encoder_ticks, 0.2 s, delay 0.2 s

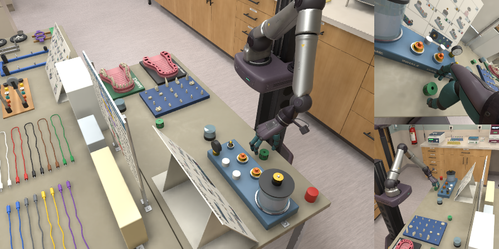R joints -93 46 -19 101 -38 41 120, 260 432 48, 0 0 -100, 99 -17 0, 59, tips 15 10 124, 23 84 126, 6 84 125, -10 40 66, -21 39 60. Torso joints 677. Base. Camera 793 1080 923, -23 -70 -67, -94 35 -5
985,2570,1833,3199,1620,2513,3415,59,15,10,124,23,84,126,6,84,125,-10,40,66,-21,39,60,677,0,0,2048

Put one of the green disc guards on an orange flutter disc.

982,2606,1828,3194,1616,2487,3437,47,15,16,124,23,77,126,6,76,125,-10,40,66,-21,40,59,677,0,0,2048
